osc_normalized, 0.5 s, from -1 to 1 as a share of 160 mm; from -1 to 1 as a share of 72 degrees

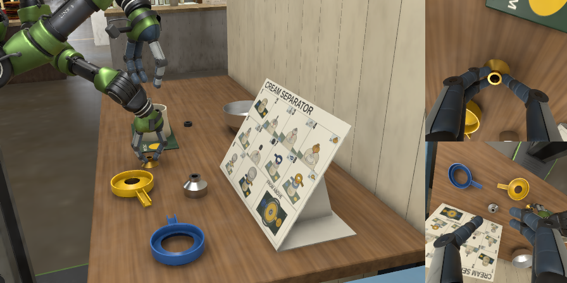R 370 -311 332, 0 0 -100, -46 89 0, 45, tips 0 -32 146, 12 31 147, -12 30 146. L 385 -66 27, -7 -1 -100, 99 10 -7, 17, tips 0 17 145, 12 -17 147, -12 -17 147. Base. Camera 245 -1206 545, 27 88 -39, 95 -31 -4

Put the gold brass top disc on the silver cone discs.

[0.000, 0.000, 0.000, 0.000, 0.000, 0.000, 0.29, 0.000, 0.000, 0.000, 0.000, 0.000, 0.000, 0.000, 0.000, 0.000, 0.022, 0.103, 0.326, 0.000, 0.003, 0.043, 0.98, 0.000, -0.011, -0.004, 0.000, 0.009, -0.004, 0.000, 0.009, -0.004, 0.000, 0.000, 0.000]
